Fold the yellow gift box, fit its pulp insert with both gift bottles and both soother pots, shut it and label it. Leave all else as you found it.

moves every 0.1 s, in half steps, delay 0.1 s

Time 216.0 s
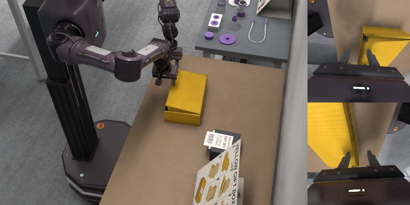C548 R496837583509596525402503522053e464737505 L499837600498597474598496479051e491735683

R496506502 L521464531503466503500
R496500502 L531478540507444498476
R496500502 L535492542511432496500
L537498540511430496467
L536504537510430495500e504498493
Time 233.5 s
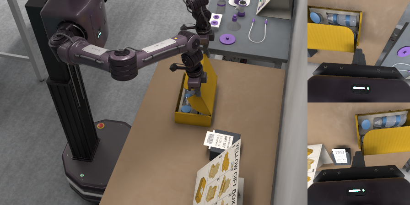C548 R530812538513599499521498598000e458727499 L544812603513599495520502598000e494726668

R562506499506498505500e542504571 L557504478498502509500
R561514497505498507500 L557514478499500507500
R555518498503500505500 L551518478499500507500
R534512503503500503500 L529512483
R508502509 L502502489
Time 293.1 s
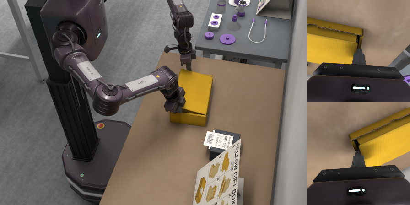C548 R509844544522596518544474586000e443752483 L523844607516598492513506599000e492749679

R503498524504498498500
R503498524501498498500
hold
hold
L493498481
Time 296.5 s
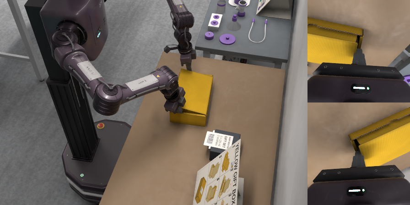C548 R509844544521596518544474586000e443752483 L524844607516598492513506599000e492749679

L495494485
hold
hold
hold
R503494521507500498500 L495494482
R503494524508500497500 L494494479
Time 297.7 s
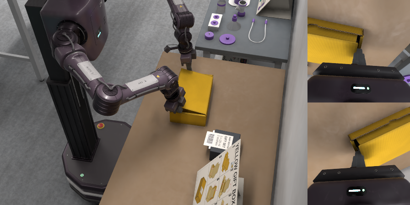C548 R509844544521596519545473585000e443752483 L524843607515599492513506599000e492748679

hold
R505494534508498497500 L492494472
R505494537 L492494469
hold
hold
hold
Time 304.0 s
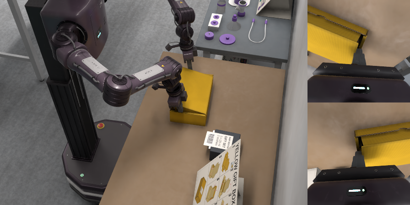C548 R510843544518598503526492596000e451748490 L524843608513597480498521598000e489751687

hold
hold
L497498492496498502500
R501496511 L495498490
L495498490496498502500
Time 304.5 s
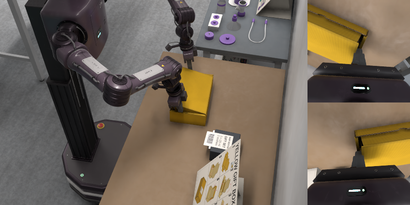C548 R510843544518598503526492596000e451748490 L524843608513597479496521598000e488751687

hold
hold
L495498490496498502500
R501498511 L494498489494496500500
hold
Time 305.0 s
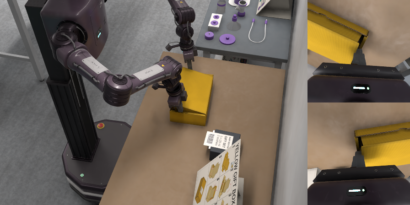C548 R510843544518598503526492596000e452748490 L524843608512597479494522597000e488751687

L494498489496500502500
hold
hold
L495498490497498500500
R499496513 L495498490496494502500
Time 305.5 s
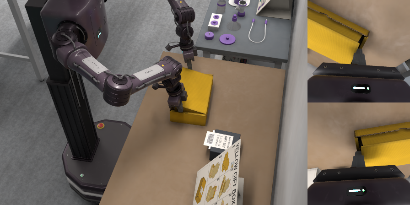C548 R510843544518598503526492596000e452748490 L524843607512597478493523597000e488752688

hold
hold
hold
L495498488497500500500
hold
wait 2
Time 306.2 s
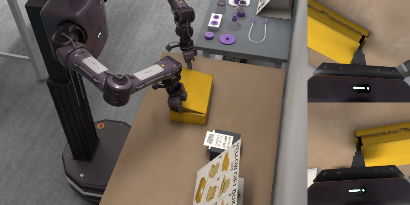C548 R510843544518598503526493596000e452748490 L524843608513597478489524597000e488752688

R500496506 L497498495
R499496502 L497498503
R497496497 L499498507497500500500
R497498495 L499498507
R497498495 L499498507
R492496493498500499500 L499496507501502498500
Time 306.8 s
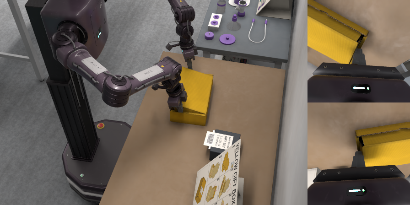C548 R510843543519598504525491596000e451748489 L524843609512596476489525596000e487752690

R480488493490498496500 L494492510512514492500
R469480496481496491500 L485486511523526486500
R467478508482496490500 L481482510527530481500e518476470
R473482516487498494500 L481482510527530481500
R484490512 L479484503523526486500
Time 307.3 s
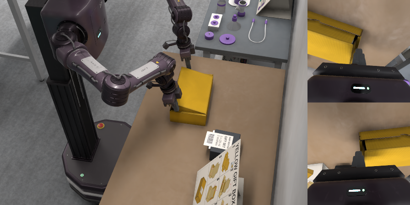C548 R504839543524597494523500597000e450746488 L522841611518597487507512599000e489748687

R495496506 L478488494516518490500
R502498507 L485492487508508494500
R502500513 L490496484
R499500513 L494500489
R499494510 L497494492
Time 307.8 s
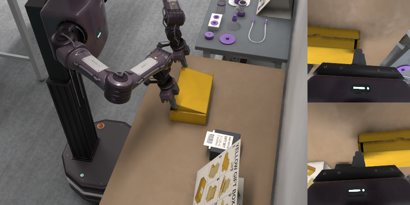C548 R503838545524597491523503597000e453746491 L518838610526597497521497598000e492746681

R509472508 L505472491
R520448504e505472504 L516448488
R527438502e505468504 L524438484497500503500
R531440501504498501500e508470507 L529440483
R537444500506498505500e509458514 L534446482496502505500
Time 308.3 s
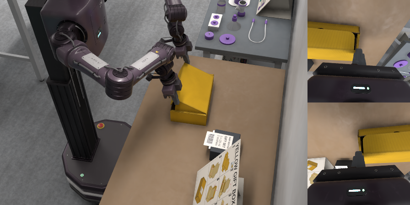C548 R507830545524597490523504597000e454741491 L522830609525597498521497598000e492742680

R544448498507500504500e509456514 L540448482495502506500e506464478
R548452500509498502500 L546454481495500506500e505452476
R552456498509498502500 L550458480493500508500
R554464496507498504500e517482523 L548466478493502508500e506478468
R559468496507498504500e521472531 L554468478495502506500e507470458
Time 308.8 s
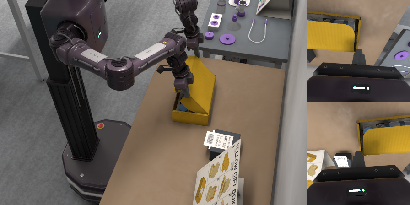C548 R518817542519598494523501597000e456733494 L534817607519598497521499598000e493733675

R561474497509498502500e524478537 L557474478495502506500e509478450
R562480496509498502500e527488542 L559480478493502508500e511492445
R562488496506498505500e533488556 L558488476495500509500e508492433
R559492496506498505500e535490563 L555492479498500506500e508494424
R537494500 L534492482e505500446
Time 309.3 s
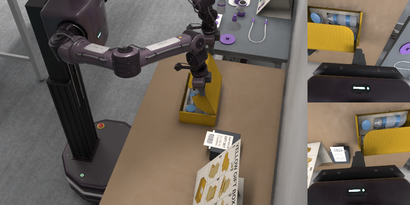C548 R535812538513599499522498598000e462727504 L550813603511599495522502598000e495728662

R509496505 L506496490e502502480
R484496512501500496500 L480496496
R467496516500500494500 L462494498495500496500
R460496518501500493500 L455496500494500495500
R459500520502498494500 L456498502494502495500
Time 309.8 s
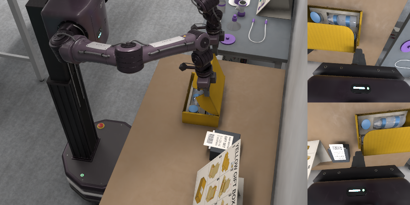C548 R536812538513599499522498597000e462726506 L552812602512599495522502598000e495726661

R460504518501498496500 L457502500497502495500
R464504514501500496500 L462504501498500496500
R472504502 L474504509
R478502486501498498500 L487502521
R478500465 L496500541
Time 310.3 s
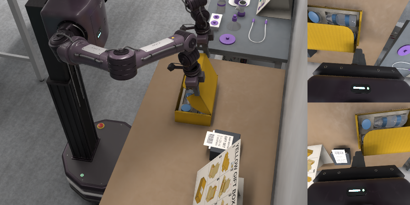C548 R527813540517598498522498598000e457726498 L542813605517598495522502597000e494727670

R470500452498500499510e471496467 L494500556498500499510e486498543
R445516465498502496500e462502459 L464514553500500494500e482502551
R420532488497502495520e459514456 L434532546501500493520e478514558
R408540499495500493500e460520460 L416542541501498493500e477522557
R414540501497500492500e465520467 L420540536499498492500e478520547
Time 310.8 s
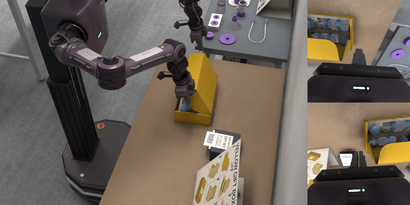C548 R515817532520598497522499597011e448727487 L535817617519598494523501597006e489728685

R448524502 L452522519500500494500
R482508500 L483508507
hold
hold
hold
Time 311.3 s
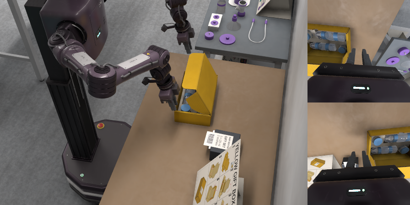C548 R503823532524597495522499597020e442730482 L524823622523597494522500598020e485730692

hold
L494494500
R497496500
R497496500
R497498500
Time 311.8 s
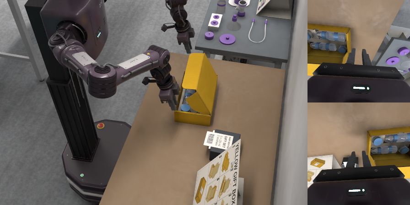C548 R503822532524597495522499598020e442730482 L524822622523597494522501598020e485730692

hold
hold
R491528519497500495508 L484524488500500494508
R487554536494500492512 L469552475502500489512
R490560542494500492500 L470560468502500489500
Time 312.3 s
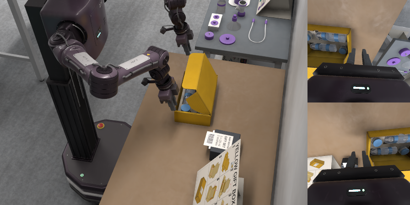C548 R502827535526596494522501598020e443731483 L522826620526596495522500598020e486731691

R498552541495502493500 L479550463501500493500
R504544541 L485542463501500496500
R508532536498500499500e535514536 L490532462
R504516522 L494518476
hold
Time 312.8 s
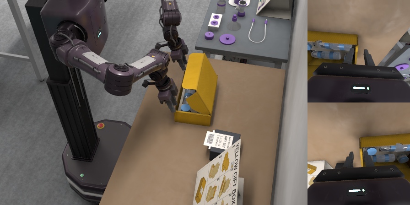C548 R503839545529595490523503597032e454738492 L518839610531595496522497598032e492739680

hold
hold
R500498500
R500500500
L500500500
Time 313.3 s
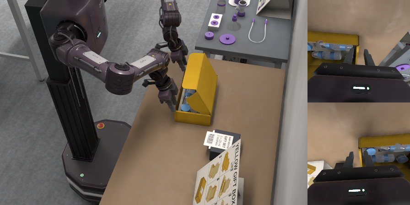C548 R503839545529595490523503597032e455738493 L518839610531595496522497598032e492739680

L501500498
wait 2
L499498502
hold
R513502509501500490540
R545512531501498474540e509538511
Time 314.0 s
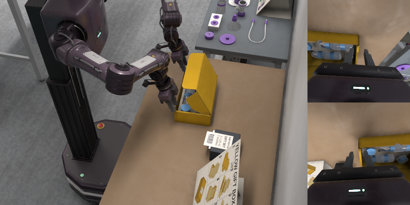C548 R503839545529595490523503597032e455738493 L518839610531595496522497598032e492739679

R555524537502496470540e511548512
R543536524502498480540e509544514
R526542507501498490540e500544506
R514542499501498496536e494542500
R509556489
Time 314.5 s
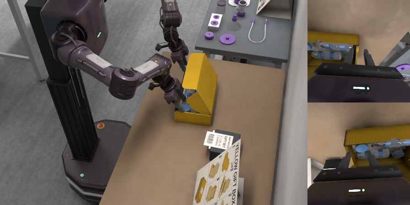C548 R514844553547588492521498598059e457748496 L518839611531595496522498598032e492739679

R510570485
R513578485506500505500
R509508492502500501495e500498500
hold
R505504497507498501500
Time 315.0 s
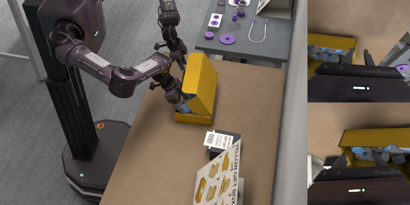C548 R515845553548586486522504598080e459751499 L517839611531595495522498598032e492739679

L504500495
R503506503
hold
hold
R490498502507498501509 L492496493500496500500
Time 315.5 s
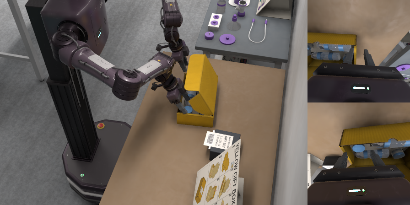C548 R517845552548586486521503598072e459750498 L519839610531595496522497598032e493739679

R492492501 L492496485500492500500
R493492496507498501500 L493496486500494500500
R489494491510496501500
R485496490510494501500e477486472
R485498490507494501500e482486479
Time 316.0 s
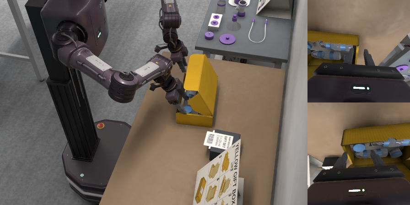C548 R515844551548587492519498598080e455749494 L517838608531595497518498598032e493739677

R491498495504496501500e486500488
Re494506495
hold
hold
hold
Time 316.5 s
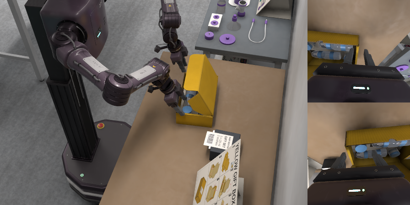C548 R514843550548588497516495599081e452748490 L517838608531595497518498598032e493739677

hold
hold
R498500499 L496500502
R498502499
hold
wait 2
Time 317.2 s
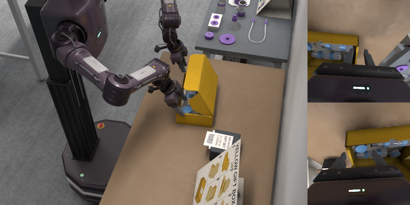C548 R514844550548588497516495599081e452748490 L517839608531595497518498598032e493739677

R499498502500500500513
L497498500
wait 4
R497500497500502500500
R497500495497502500500
R497502495496502499500
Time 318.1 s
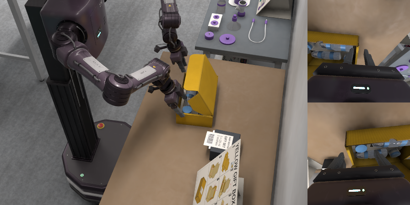C548 R514844549547588497517495598094e452748490 L517838608531595497518498598032e493739677

R498502496496502499500
R501510496497502500500
R508526497
R511536496e511512515
R513534498
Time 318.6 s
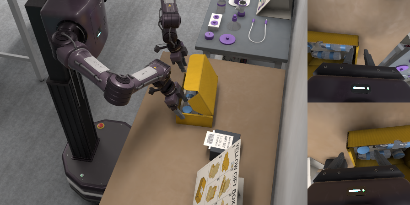C548 R515847548547588493518498598094e453750491 L517838608531595497518498598032e493739677

R513530498
R510528498
R506518500
R500508506
R499500507
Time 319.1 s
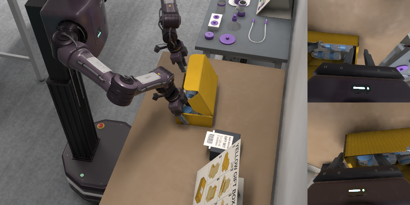C548 R518855547547588493518498598094e455753494 L517839608531595497518498598032e493739677

R499498507
R499498504
hold
R499498502
hold
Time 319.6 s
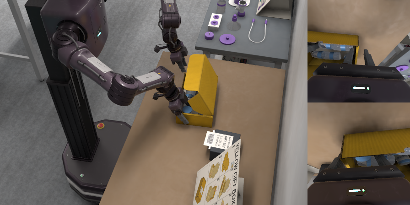C548 R518856549547588493518497598094e455754495 L517839608531595497518498598032e493739677

hold
R499498502
hold
R497498503
hold
hold
hold
R499500502
hold
R499498502
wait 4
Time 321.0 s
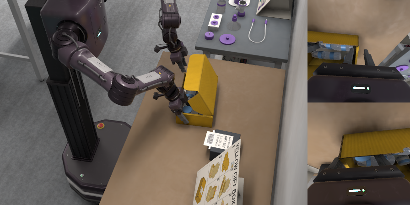C548 R519855549547588493518497598094e456754495 L517839608531595497518498598032e493739677

R499498502
hold
R499498502
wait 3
R498496499500500500493
R497496497500500500486
R498496496
R498496496
R497496497
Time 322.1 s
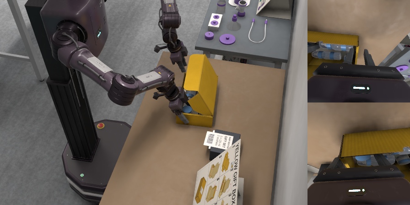C548 R519855549547588493518498598094e455754495 L517839608531595497518498598032e493739677

hold
hold
R497498500500500500482
hold
R499498502
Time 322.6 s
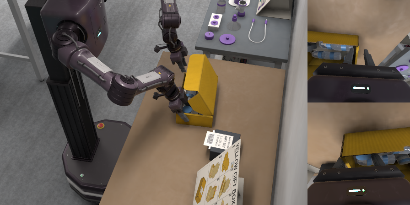C548 R519855549547588493518498598070e455754495 L517839608531595497518498598032e493739677

hold
hold
R499498502500500500503
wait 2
R497498500500500500497
hold
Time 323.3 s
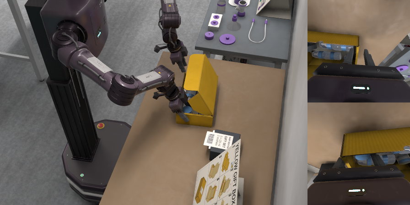C548 R519855549547588493518498598074e455754495 L517839608531595497518498598032e493739677

hold
hold
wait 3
R500498500500500500503
hold
hold
